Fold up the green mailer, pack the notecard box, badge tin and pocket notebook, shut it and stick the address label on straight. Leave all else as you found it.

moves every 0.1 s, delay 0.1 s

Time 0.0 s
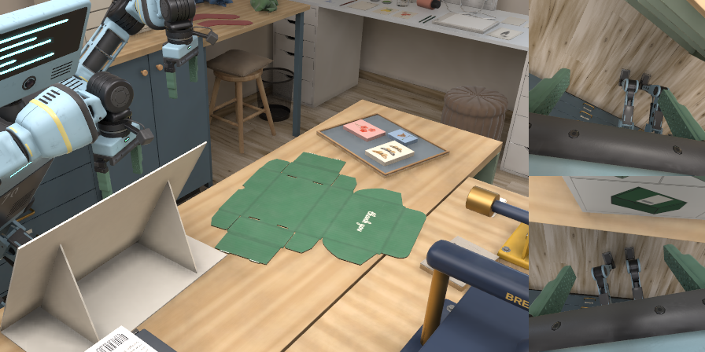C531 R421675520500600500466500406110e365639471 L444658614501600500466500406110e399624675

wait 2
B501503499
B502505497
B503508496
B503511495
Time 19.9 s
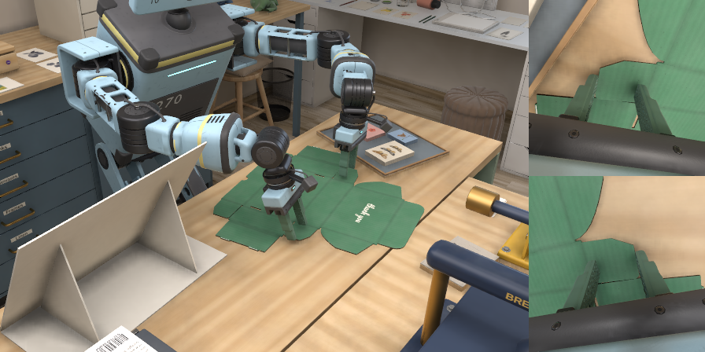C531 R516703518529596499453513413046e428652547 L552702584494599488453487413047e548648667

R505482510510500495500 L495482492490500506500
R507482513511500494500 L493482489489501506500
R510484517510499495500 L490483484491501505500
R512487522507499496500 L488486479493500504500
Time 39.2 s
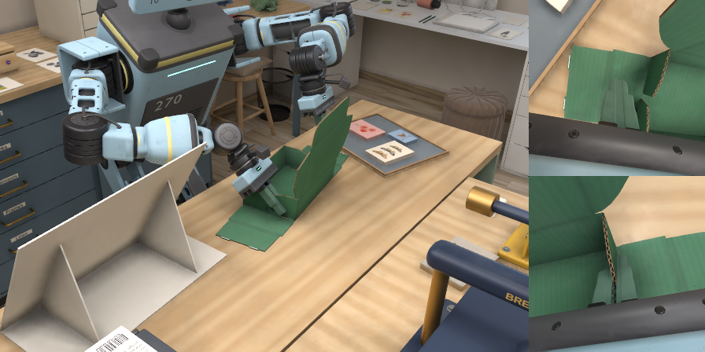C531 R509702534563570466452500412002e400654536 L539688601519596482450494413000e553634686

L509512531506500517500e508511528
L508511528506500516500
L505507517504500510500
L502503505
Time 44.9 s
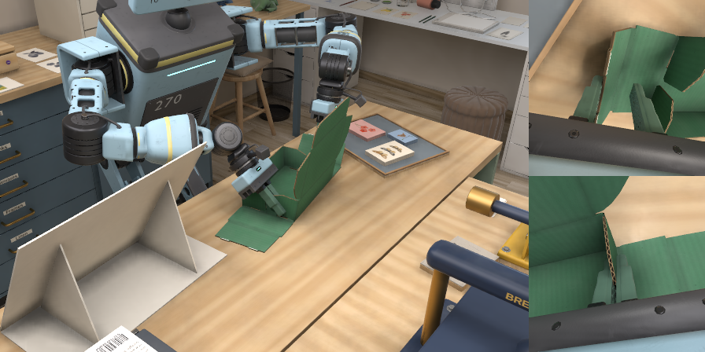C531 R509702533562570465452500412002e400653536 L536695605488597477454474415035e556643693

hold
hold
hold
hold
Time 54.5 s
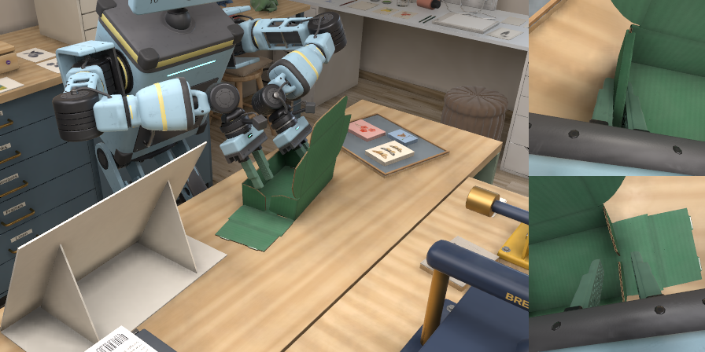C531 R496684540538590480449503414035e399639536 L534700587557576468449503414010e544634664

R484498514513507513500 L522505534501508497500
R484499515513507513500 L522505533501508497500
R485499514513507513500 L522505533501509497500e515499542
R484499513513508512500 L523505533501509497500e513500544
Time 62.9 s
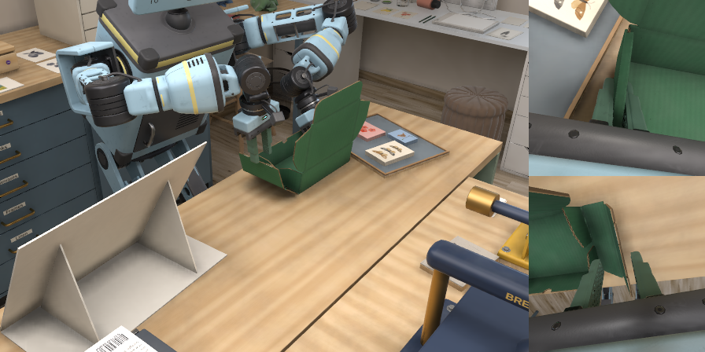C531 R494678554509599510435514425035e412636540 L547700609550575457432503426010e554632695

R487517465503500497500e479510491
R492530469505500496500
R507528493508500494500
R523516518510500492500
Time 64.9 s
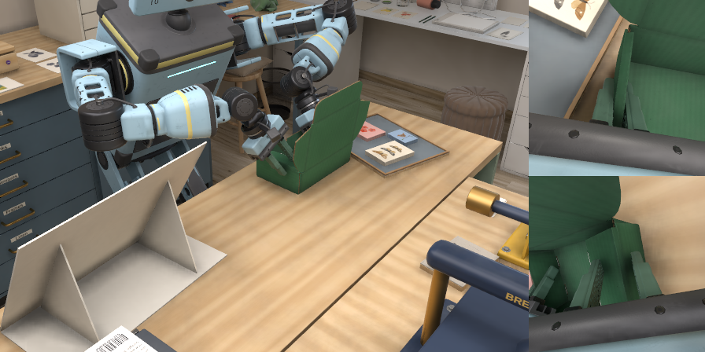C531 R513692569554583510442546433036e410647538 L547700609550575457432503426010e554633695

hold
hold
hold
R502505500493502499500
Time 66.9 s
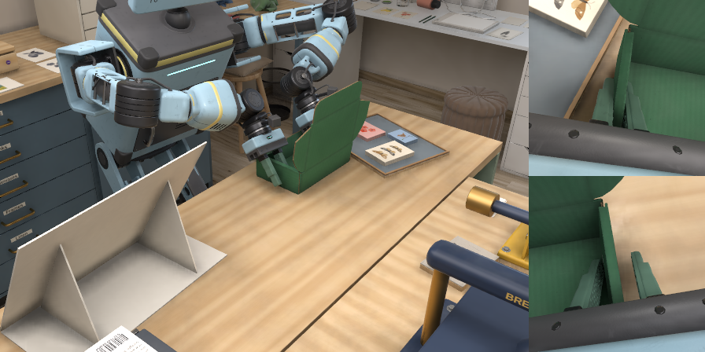C531 R510702567544575450435488425036e428639548 L547700609550575457432503426010e554632695

R499512494496500501486 L503511501504500495513
R499512494494500503500 L504511503507499493500
R497512492492502503500 L505510504508498491500
R495512490492503503500 L505510504507498491500
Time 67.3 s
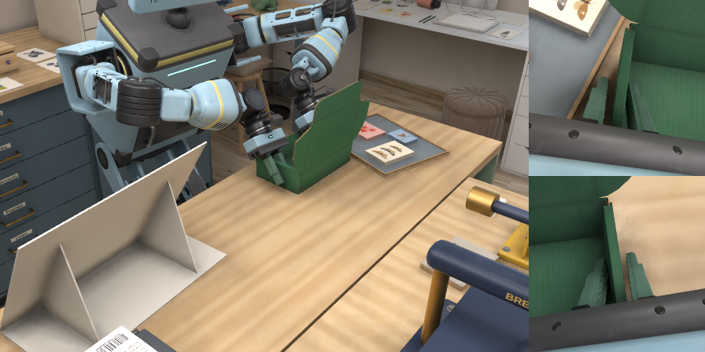C531 R510702567543575449437484424025e429638549 L548701610554575463433512427023e554631692

R495513490492503504500 L506510504507498491500
R495513490492503504500 L506510504506498492500
R495516491496503501507 L505513503502497495500
R496518492499503498500 L504515502498497499500
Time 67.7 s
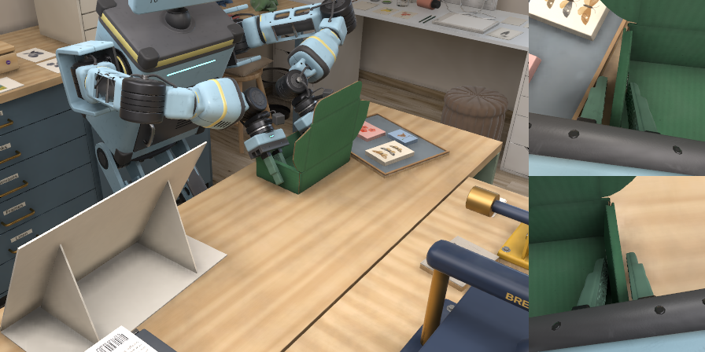C531 R510702567541574447438480424024e430638550 L548701610558574467433520428024e553630689

R497520493501503497500 L503517501496497500500
R498520494502502496500 L503518501496497500500
R498520494 L503517501497498499500
hold
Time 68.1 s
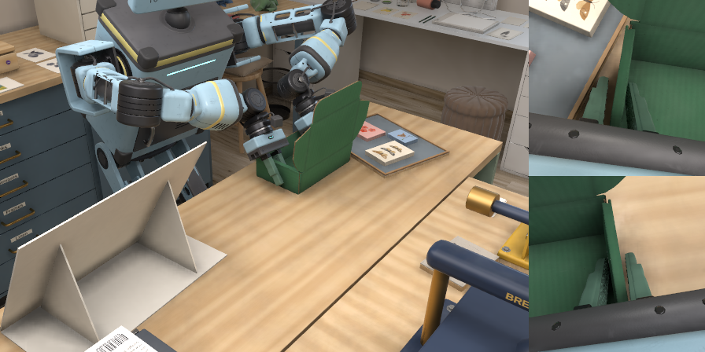C531 R510703567542576451435487425022e429639548 L547701610555576464434513426023e554632691

hold
R499517493
hold
hold
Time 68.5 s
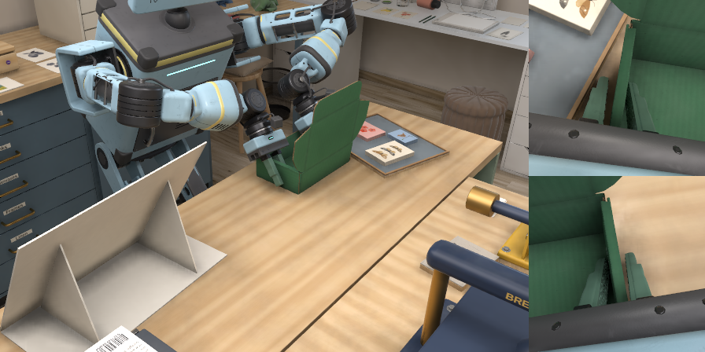C531 R510703567541577451435487425022e429639548 L547702610554576465434513426023e554632691

hold
hold
hold
hold
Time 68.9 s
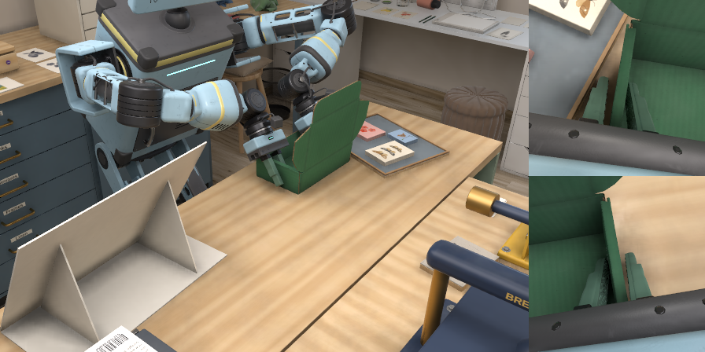C531 R510703567541577451435486425022e429639548 L547702610554576465434513426023e554632691

hold
hold
R498510491493500499500
R497504490491500502500
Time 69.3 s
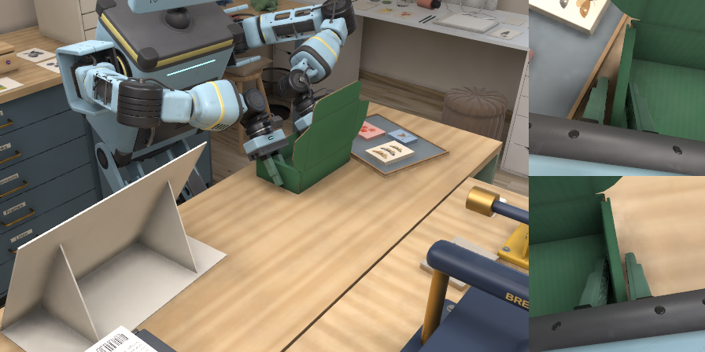C531 R509703567540576449436484425024e430639549 L547702610554576465434513426023e554632691

R496505489489500503500
R496507489489500502500
R496508490492500501500
R497509491
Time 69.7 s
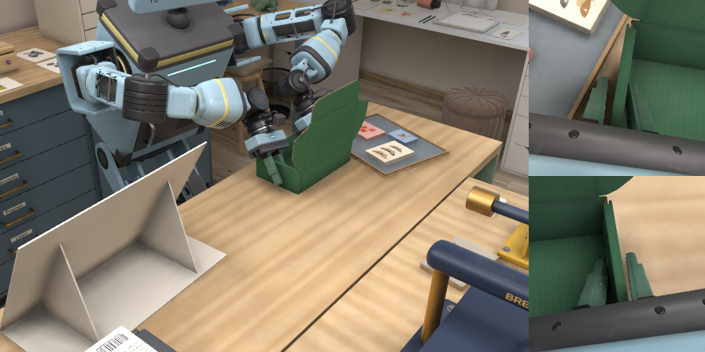C531 R509702567537574444438475426024e432637551 L547702610555576465434513426023e554632690

R498512492497501497500
R498515492499501496500
R499517493501501495500 L504516501
R499519494501501494500 L504518501
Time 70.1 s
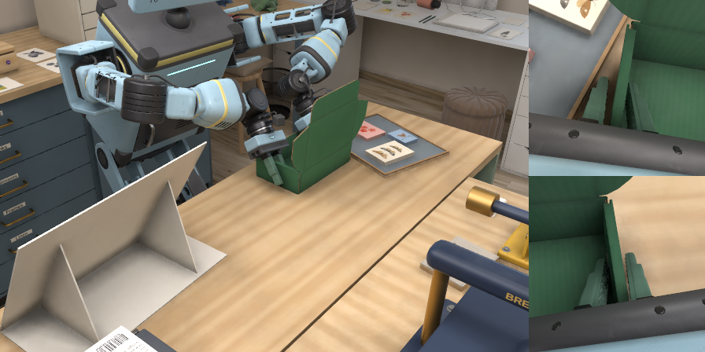C531 R509703567539575447437480425022e431638550 L547702610555576465434513426023e554632690

hold
R499518493498500497500
R499517493
hold
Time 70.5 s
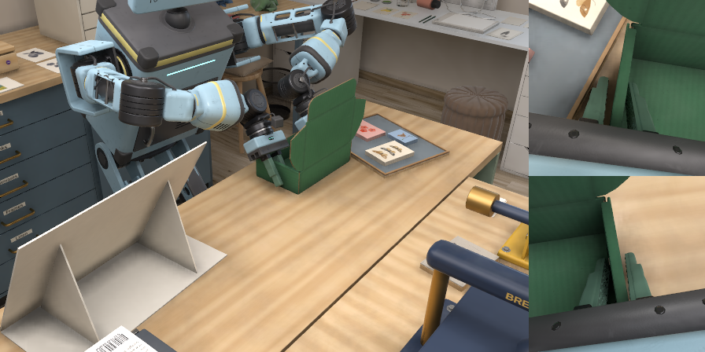C531 R509703567540576448436483425022e430639549 L547702610554576465434513426023e554632691

hold
R498495497497499497520 L501497501498500496523e499495501
R497475501 L499477503
R494457503 L498459508
R490454506499502496500 L497454516498500497500
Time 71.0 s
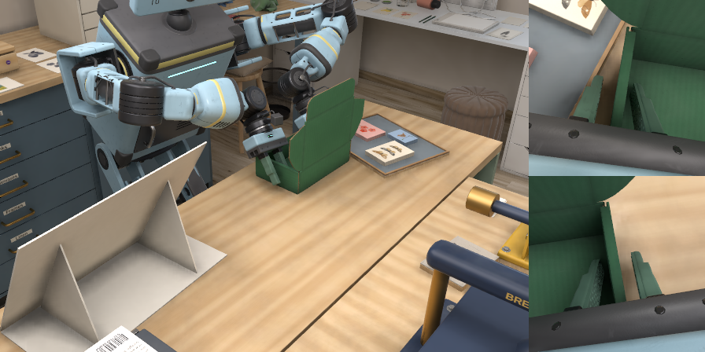C531 R509697567541575448436483425042e428634549 L547696610555576465434513426046e553627694

R490470501508513489500e486488495 L505467523503501504500e498483534
R493488494518525479500e483504489 L515482527509503511500
R495500489524532474500e480519484 L524496530513504516500
R494504488527534472500e479526484 L529503533515506520500e503516539
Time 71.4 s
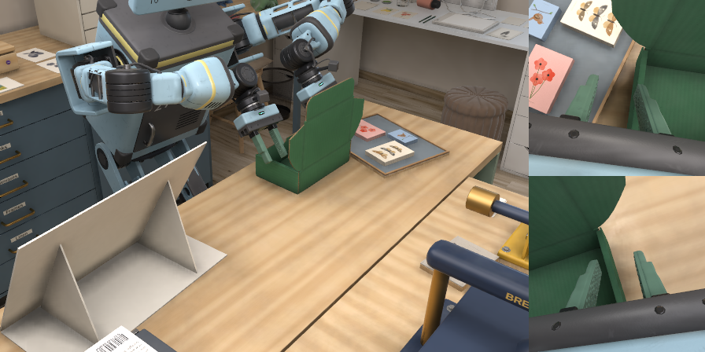C531 R505686567544574450418510443042e421634545 L550684621547583469431513429046e552624710

R493504488527535471500 L531506536516507522500e504522531
R493503488527536471500 L531506536517507522500
R493503488528536472500 L531508536518507522500
R493500488528535472500 L529506533516506521500
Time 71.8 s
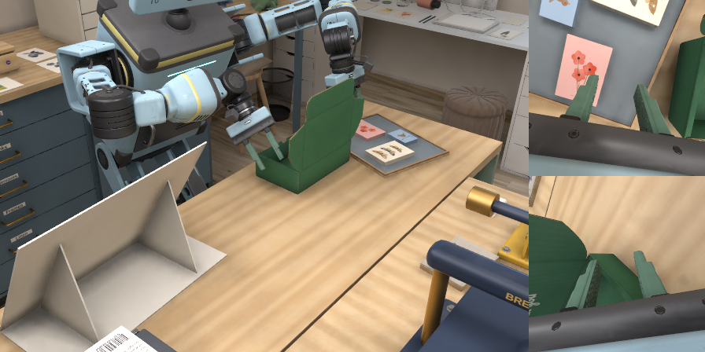C531 R502687562550574455418557503042e412646539 L564686636516598488422505438046e554631720

R492495488529535474500 L517504521510504513500
R490491489532535476500
R489485490533534476500 L500501500
R489482491533534477500e480512496
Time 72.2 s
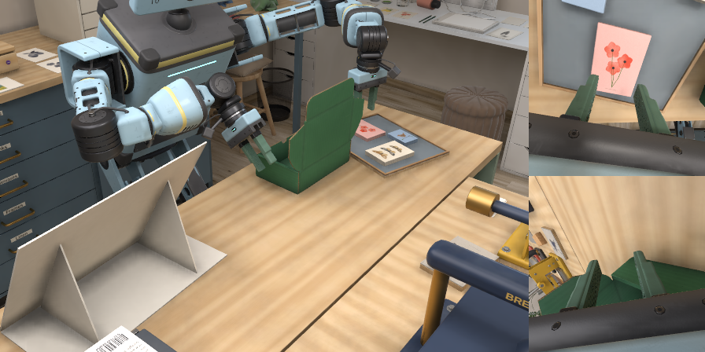C531 R498684557556573460461565565042e403655536 L570687644499600499418499442046e554632719

R490480492533534477500e482509497
R490479492533534477500
R489480492534534477500
R490480492531532479500
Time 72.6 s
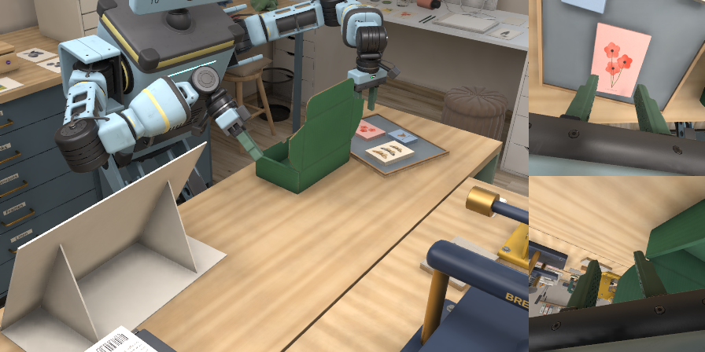C531 R493673553563570466527521594042e395660535 L570687644500600500418500442046e554632719

R494488495520520487500 L500500500
R499496498507507495500
hold
R500501500
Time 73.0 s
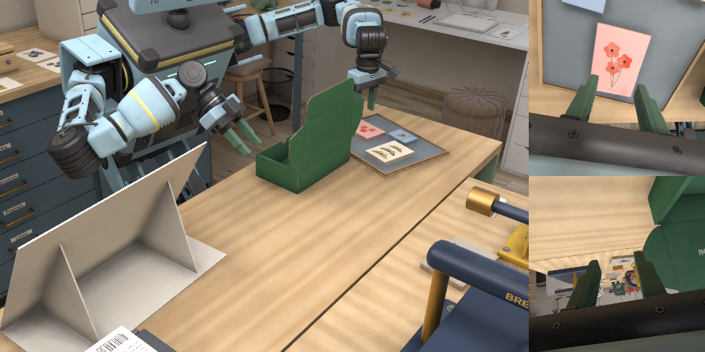C531 R491670552565568467545500589042e393662535 L570687644500600500418500442046e554632719

R500501500500500500500
hold
hold
L500500501
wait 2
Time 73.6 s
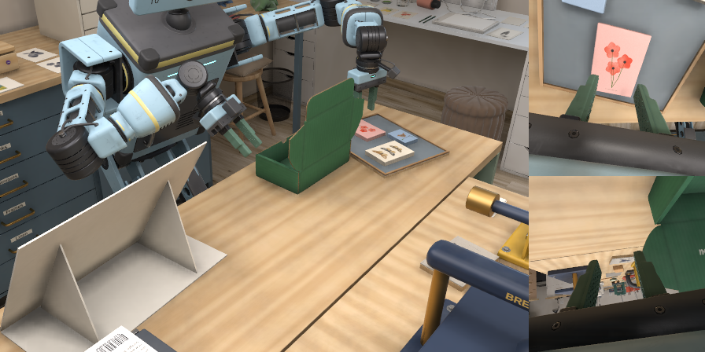C531 R491670552565568467545500589042e393662535 L570687644500600500418500442046e554632719

hold
L501507499500500500540
L503514497500500500540
L503517497501500500540
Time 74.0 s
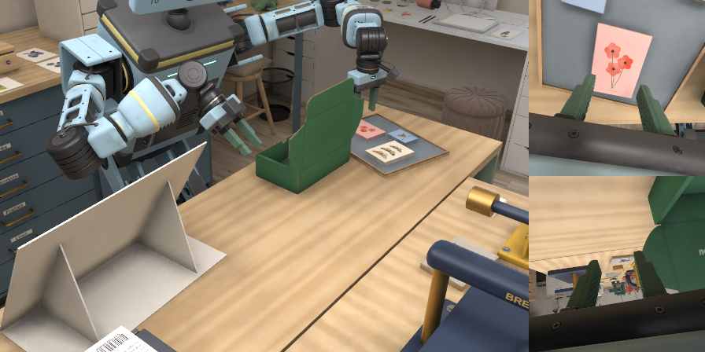C531 R491670552565568467545500589042e393662535 L570690643500600500418500442067e554633719

L503516497501499500532
L502517497e501502496
L501519498
L501520499
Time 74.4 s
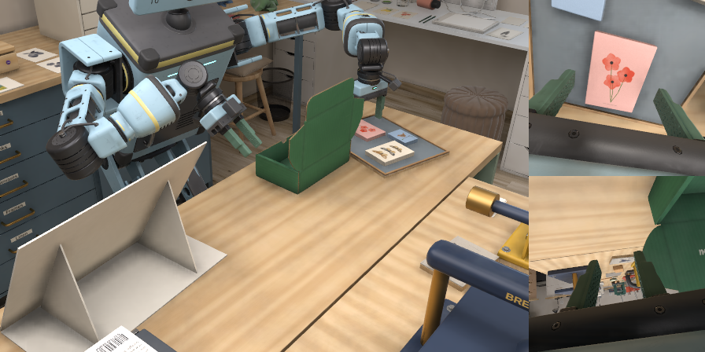C531 R491670552565568467545500589042e393662535 L571697642500600501419500442099e555635717

L500520500
L500513500
hold
hold
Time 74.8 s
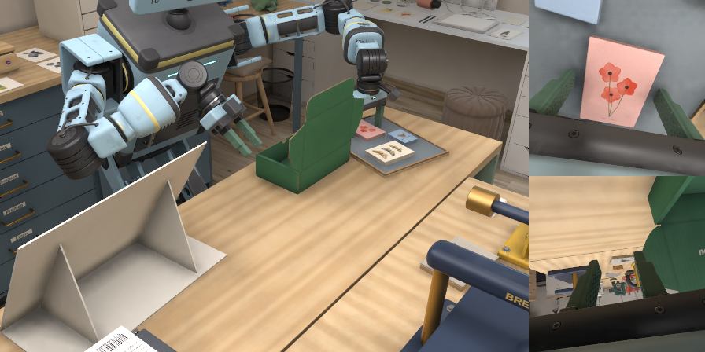C531 R491670552565568467545500589042e393662535 L571702642500600501419500442099e555637716

hold
hold
L500500500500500500473
hold
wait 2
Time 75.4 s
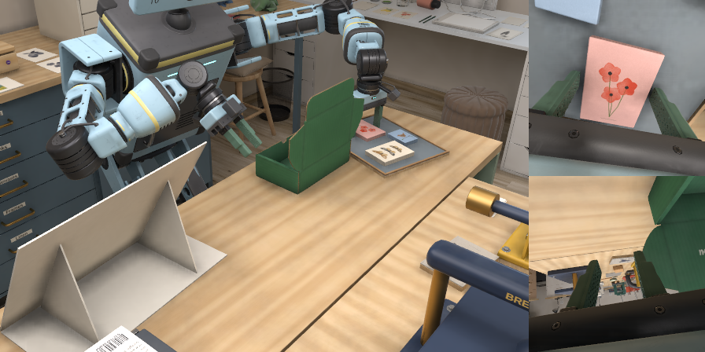C531 R491670552565568467545500589042e393662535 L571702642500600501419500442075e555637716

L500498500
L500486499
L501474497500502500496
L503477491499511500500
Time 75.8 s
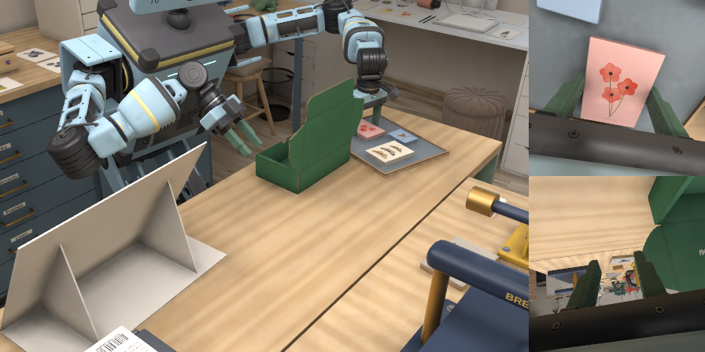C531 R491670552565568467545500589042e393662535 L571699642500600501419500442075e555635716

L505489485500521501500e500494486
L506498481500526501500e501496479
L507500479500526500500e501499478
L507501479500527500500e501502477
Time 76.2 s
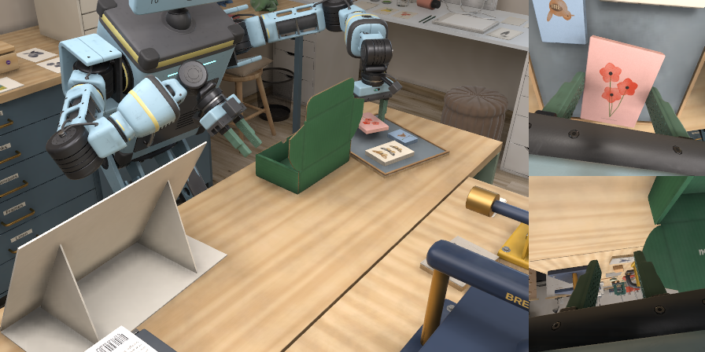C531 R491670551565568467545500589042e393662535 L574694635499600500405500469075e555634708

L507500480500527500500e500500477
L507501480500527500500
L508500480499527500500
L508501479500527500500
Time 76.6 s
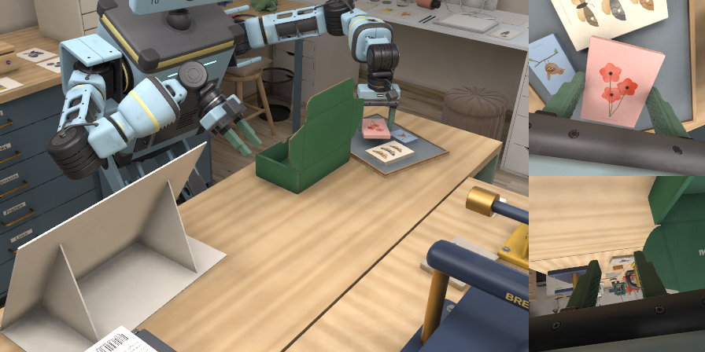C531 R491670552565568467545500589042e393662535 L577694627500600501400500509075e555635699

L507501479500527500500
L507501479500527500500
L507500480499527500500e496500478
L507500480500527500500
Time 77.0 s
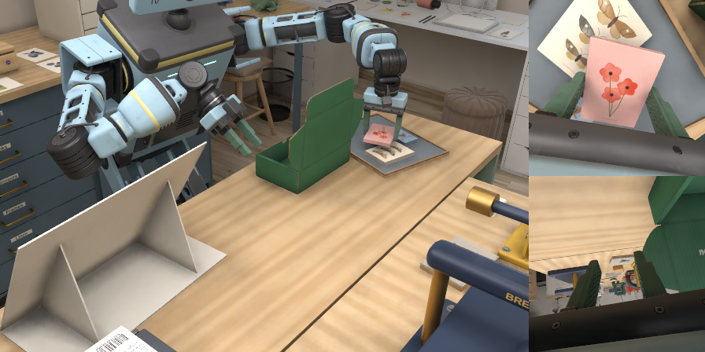C531 R491670552565568467545500589042e393662535 L580695618500600501412499547075e554637689

L507500479500527500500
L506502480500527500500
L506503483499525500500
L505508488500516500500
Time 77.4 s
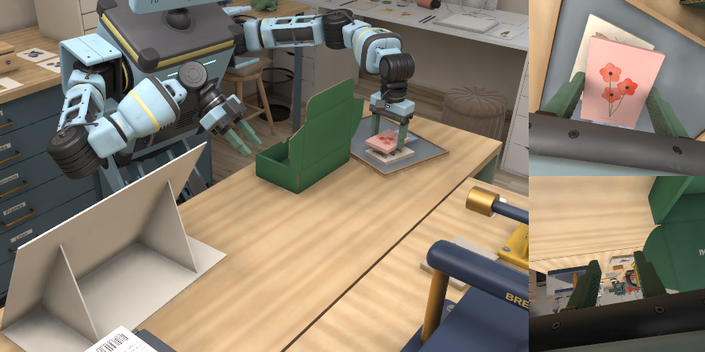C531 R491670551565568467545500589042e393662535 L583695608500600500440500580075e552639678

L503513494500507500500
L501510497
hold
L499501500500500500500
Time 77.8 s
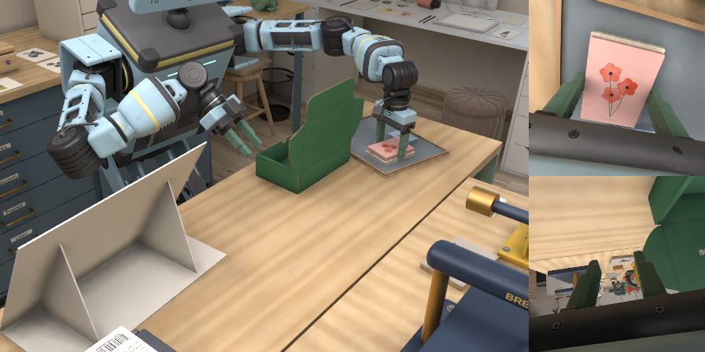C531 R491670552565568467545500589042e393662535 L584699607500600500445500584075e551641676

hold
hold
L500501500500500500517
hold
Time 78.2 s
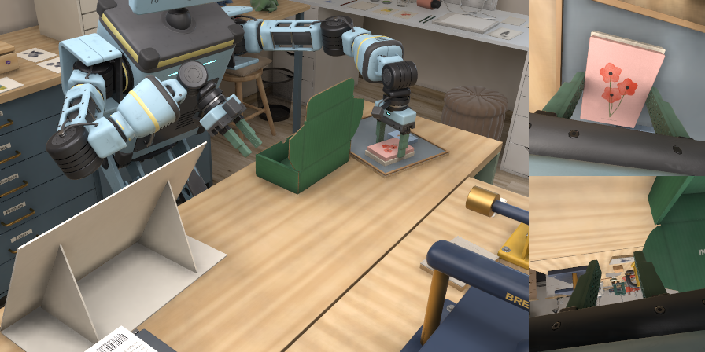C531 R491670552565568467545500589042e393662535 L584699607500600500445500584075e551641676

hold
hold
L500498501
L502485504500500501500
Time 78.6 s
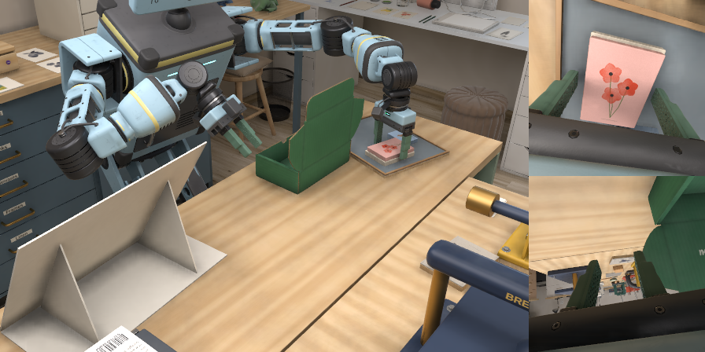C531 R491670552565568467545500589042e393662535 L584699607500600500445500584092e551641676

L506473508
L513476519498500503500e504489515
L519486530497499504500e507494524
L523492535497499505500e507499527
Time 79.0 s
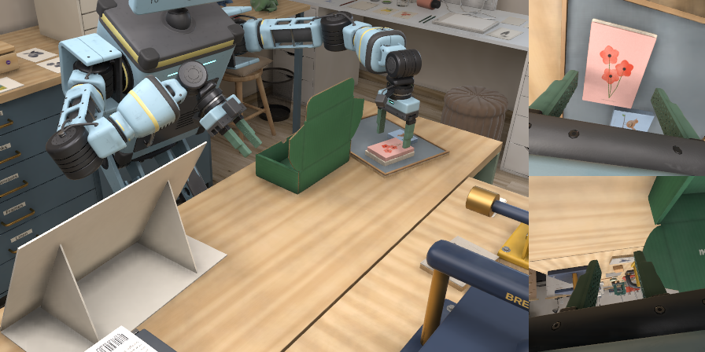C531 R491670551565568467545500589042e393661535 L588690612497600498445500584092e553637683

L523493535497499505500e506500524
L524492535497499505500
L522493533497499505500
L513497521
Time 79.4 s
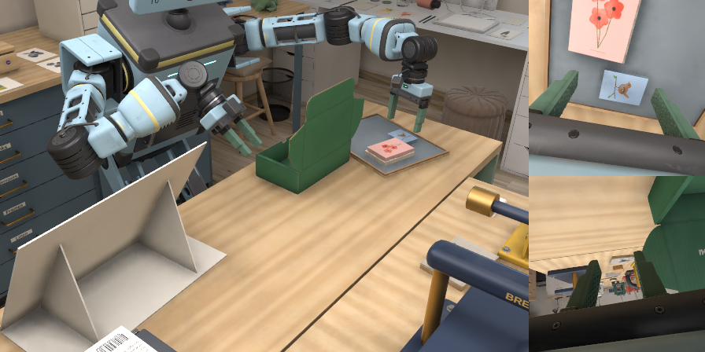C531 R491670552565568467545500589042e393662535 L599687629489599493444500583092e555638692

R500500500 L504499507
L500500500
hold
L500501500500500500505
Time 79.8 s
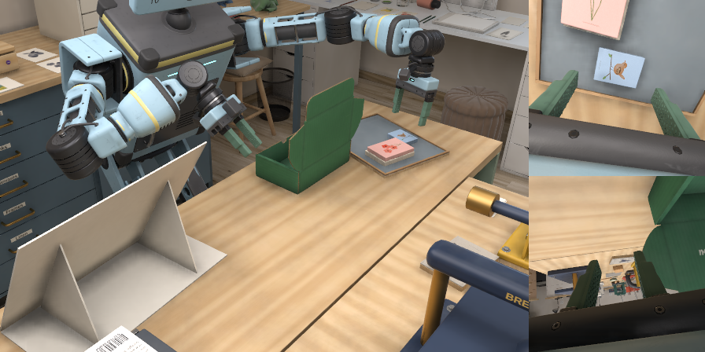C531 R491670551565568467545500589042e393662535 L600687631489599492444500583092e555638693

L498507499
L496513498
L495516497500501500500
L496515498
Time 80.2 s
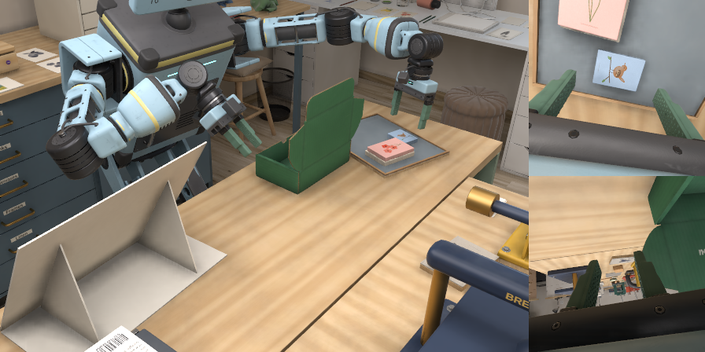C531 R491670552565568467545500589042e393662535 L599690631488599492444500583097e556640694

L496517498
L497518499
L499520499
L500520500e501507500
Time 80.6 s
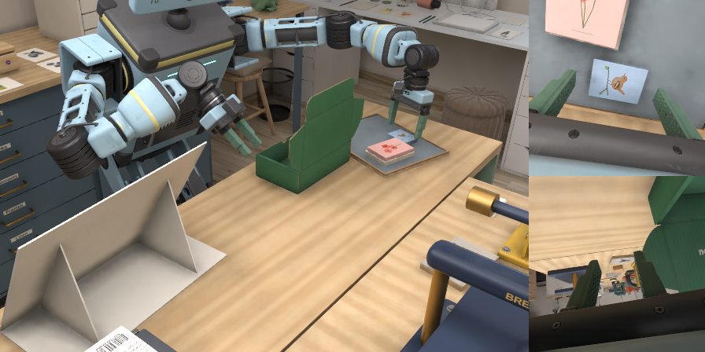C531 R491670552565568467545500589042e393662535 L597698630488599492445500583097e556644695

L500513500e500501500
hold
hold
hold
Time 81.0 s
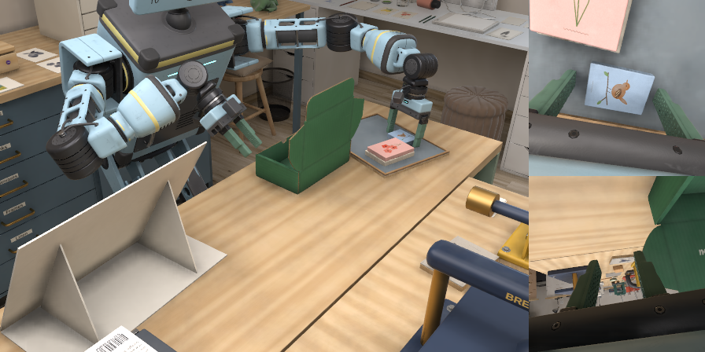C531 R491670552565568467545500589042e393662535 L597702630488599492444500583097e556644695

hold
hold
hold
L500499500
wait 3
L500500500500501500472
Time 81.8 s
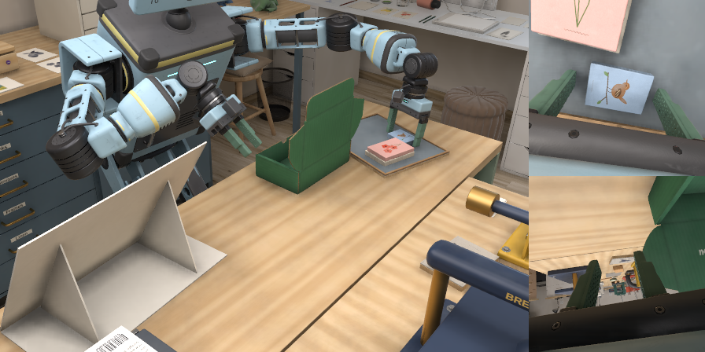C531 R491670552565568467545500589042e393662535 L597702630488599492444500583097e556644695

hold
hold
hold
hold
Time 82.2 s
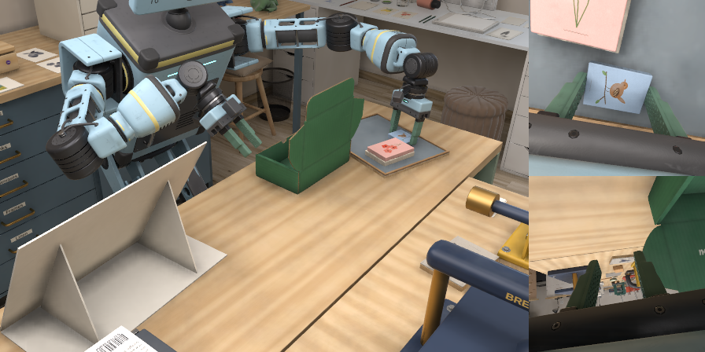C531 R491670552565568467545500589042e393662535 L597702630488599492445500584072e556644694

hold
L500492500500499500496
L500478500
L497472494500500500500
L490478484
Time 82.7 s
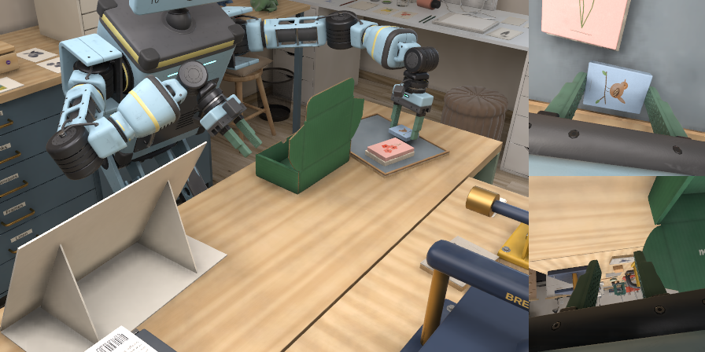C531 R491670552565568467545500589042e393662535 L596694628488599492445500583071e556641694

L484487472
L479495464
L477500461500501500500
L477501461e492498469
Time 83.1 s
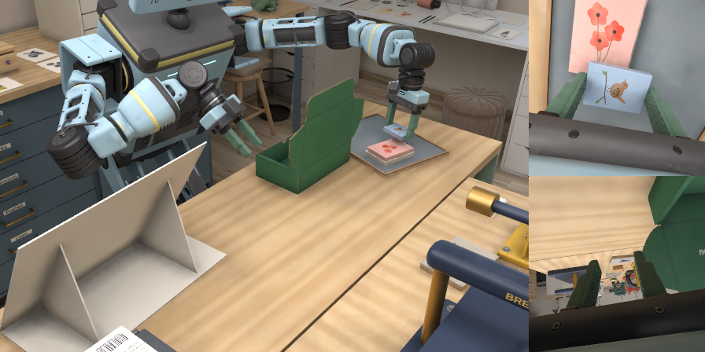C531 R491670552565568467545500589042e393662535 L588691613488599492446500584071e554640684

L482505469
L490511483
L497513495
L500507500
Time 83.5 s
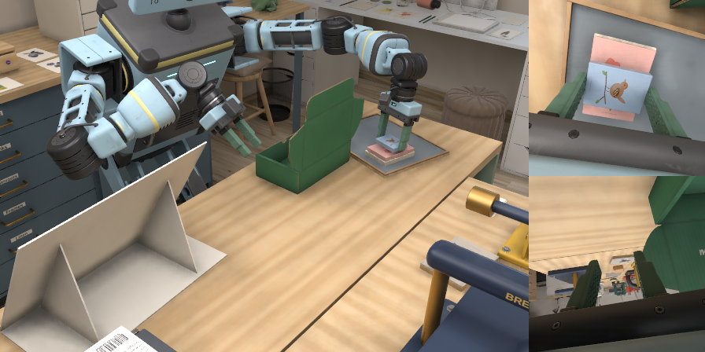C531 R491670552565568467545500589042e393662535 L584695606488599492446500584072e552641677

hold
hold
hold
L500501500500500500531
hold
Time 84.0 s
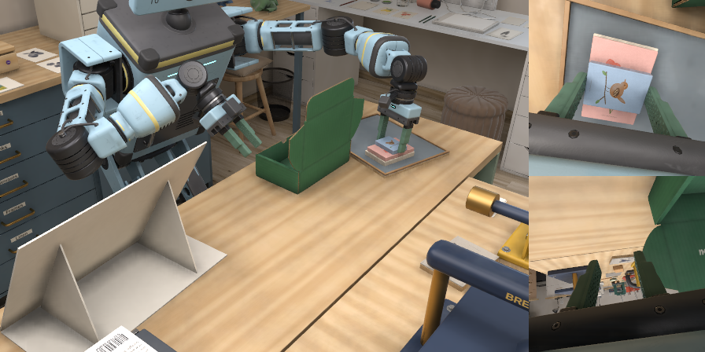C531 R491670552565568467545500589042e393662535 L584695606488599492446500584074e552642677

hold
hold
hold
hold
